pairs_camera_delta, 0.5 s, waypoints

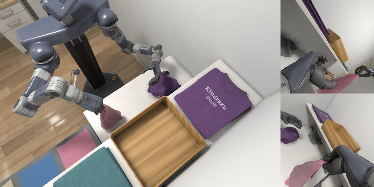R -207 64 871, 9 40 91, 97 19 -18, 0, tips 15 39 124, 22 50 126, 3 48 126, -12 47 122, -28 49 109. L 44 -101 1061, -74 56 -37, -66 -70 28, 69, tips 15 -5 125, 21 -89 125, 4 -89 125, -13 -90 122, -28 -92 108. Base. Camera 1286, 0 -37 -93

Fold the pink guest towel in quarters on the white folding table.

R: position x=+0 y=+0 z=+0 thumb thumb_x=+6 thumb_y=+43 thumb_z=-26 index index_x=-4 index_y=-26 index_z=-14 middle middle_x=+3 middle_y=-14 middle_z=-9 ring ring_x=+0 ring_y=+0 ring_z=+0 little little_x=+0 little_y=+0 little_z=+0 | L: grip=+1 thumb thumb_x=+0 thumb_y=+0 thumb_z=+0 index index_x=+0 index_y=+0 index_z=+0 middle middle_x=+0 middle_y=+1 middle_z=+0 ring ring_x=+0 ring_y=+0 ring_z=+0 little little_x=+0 little_y=+0 little_z=+0
